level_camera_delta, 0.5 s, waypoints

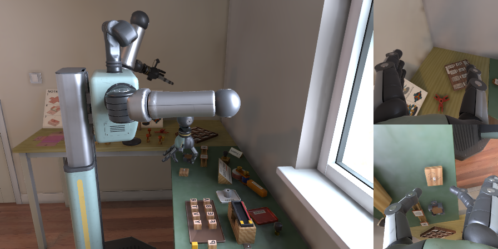R -2 552 1112, -1 99 17, -99 -3 11, 58, tips 0 -39 145, 23 98 133, 0 37 147, -23 103 129. L -132 235 1701, 75 40 52, 47 23 -85, 126, tips 0 76 145, 23 -74 147, 0 -74 147, -23 -74 147. Base. Camera 627, 1 31 95, 100 -2 0

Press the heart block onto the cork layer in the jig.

R502536498500500500494t500503500i500504496m500497500r500501498 L499500500500500500500 B500499500
